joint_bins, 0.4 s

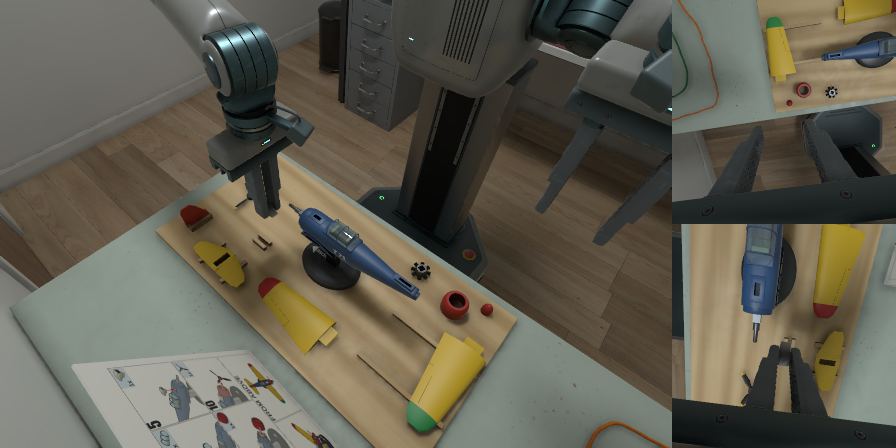R joints 99 18 -99 98 -82 83 -11, 586 -18 927, 0 0 -100, 100 0 0, 15. L joints 131 65 -106 119 -65 101 -126, 453 368 1105, 0 0 -100, 0 -100 0, 54. Torso joints 644. Base. Camera 833 349 1427, -47 -40 -79, -67 74 2

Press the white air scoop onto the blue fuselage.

132 106 130 130 132 125 150 0 128 127 128 128 128 128 129 108 128 128 128 128
